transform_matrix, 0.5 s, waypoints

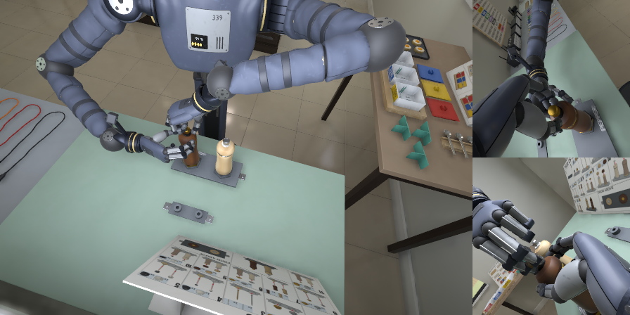R 348 -56 150, -50 86 0, 86 50 1, 47, tips 16 13 124, 24 75 125, 7 75 125, -10 43 56, -22 41 51. L 346 -54 186, 1 1 -100, 12 99 1, 24, tips 15 -27 124, 24 -66 125, 6 -66 125, -10 -41 66, -21 -39 60. Base. Camera 788 42 711, -55 8 -83, 1 100 9
right matrix: -0.006 0.865 -0.502 0.348 -0.003 0.502 0.865 -0.056 1.000 0.007 0.000 0.150; gripper: 0.047; thumb: 0.016 0.013 0.124; index: 0.024 0.075 0.125; middle: 0.007 0.075 0.125; ring: -0.010 0.043 0.056; little: -0.022 0.041 0.051
left matrix: -0.993 0.119 0.005 0.346 0.119 0.993 0.007 -0.054 -0.005 0.008 -1.000 0.186; gripper: 0.024; thumb: 0.015 -0.027 0.124; index: 0.024 -0.066 0.125; middle: 0.006 -0.066 0.125; ring: -0.010 -0.041 0.066; little: -0.021 -0.039 0.060
base: 0.000 0.000 0.000

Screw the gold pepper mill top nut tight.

right matrix: -0.004 0.865 -0.502 0.348 -0.002 0.502 0.865 -0.057 1.000 0.005 0.000 0.150; gripper: 0.032; thumb: 0.017 0.047 0.116; index: 0.021 0.058 0.121; middle: 0.006 0.058 0.119; ring: -0.010 0.042 0.056; little: -0.021 0.041 0.051
left matrix: -0.853 -0.522 -0.002 0.344 -0.522 0.853 0.010 -0.054 -0.003 0.009 -1.000 0.186; index: 0.024 -0.065 0.125; middle: 0.006 -0.065 0.125
